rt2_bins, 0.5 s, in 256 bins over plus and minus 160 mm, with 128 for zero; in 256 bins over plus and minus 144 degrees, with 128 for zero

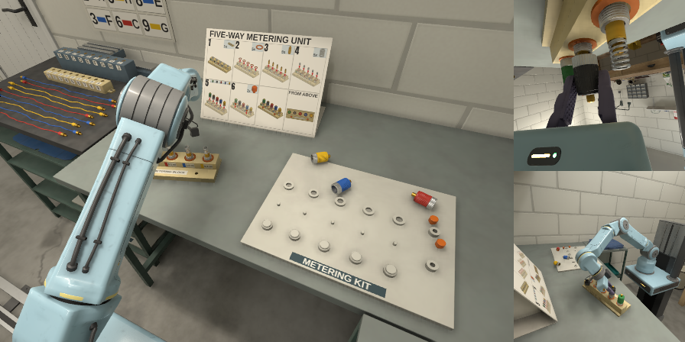R 562 248 88, -60 34 -72, -50 -86 1, 28. Base. Camera 118 -313 599, 63 33 -70, 42 -91 -5

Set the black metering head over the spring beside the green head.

0 128 128 123 128 128 128 184 128 128 128
